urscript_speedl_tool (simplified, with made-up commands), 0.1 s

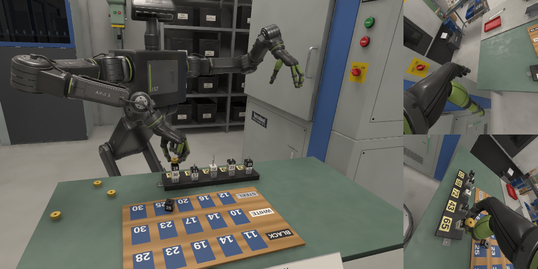R -81 372 771, 0 100 -1, 100 0 4, 17, tips 15 30 124, 23 61 124, 7 64 125, -11 43 56, -22 41 51. L 353 144 1060, 0 100 0, -71 0 70, 96, tips 15 12 123, 21 -106 124, 4 -106 125, -13 -107 122, -28 -104 102. Base. Camera 480, 1 34 94, 100 -3 0

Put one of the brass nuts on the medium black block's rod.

right: speedl(in_tool([-0.002, 0.001, 0.010, 0.01, 0.01, 0.48]), a=5)
right: rq_move(248)
right: set_thumb([0.000, 0.000, 0.000])
right: set_index([0.000, 0.000, 0.000])
right: set_middle([0.000, 0.000, 0.000])
right: set_ring([0.000, 0.000, 0.000])
right: set_little([0.000, 0.000, 0.000])
left: speedl(in_tool([0.000, 0.000, 0.000, 0.00, 0.00, 0.00]), a=5)
left: rq_move(0)
left: set_thumb([0.000, 0.000, 0.000])
left: set_index([0.000, 0.000, 0.000])
left: set_middle([0.000, 0.000, 0.000])
left: set_ring([0.000, 0.000, 0.000])
left: set_little([0.000, 0.000, 0.000])
set_base([0.000, 0.000, 0.00])
